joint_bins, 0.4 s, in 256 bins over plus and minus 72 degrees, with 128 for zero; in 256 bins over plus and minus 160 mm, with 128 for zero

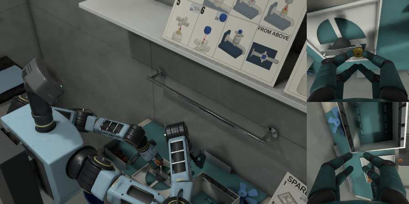R joints 50 75 -44 127 -111 91 60, 449 -307 179, 33 -6 -94, -91 22 -34, 23, tips 19 -19 131, 19 20 131, -19 19 131, -19 -19 131. L joints 51 -2 -74 93 27 -98 -20, 434 -108 71, 41 -6 -91, 15 99 0, 18, tips 19 18 131, 19 -17 131, -19 -5 131, -19 6 131. Torso joints 684. Camera -334 -983 1264, 53 60 -60, 72 -69 -5

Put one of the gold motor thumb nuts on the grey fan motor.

128 128 128 128 128 128 128 53 128 128 128 128 128 128 128 128 128 128 128 128 128 128 128 128 128 128 128 47 128 136 130 128 116 132 128 116 133 128 140 133 128
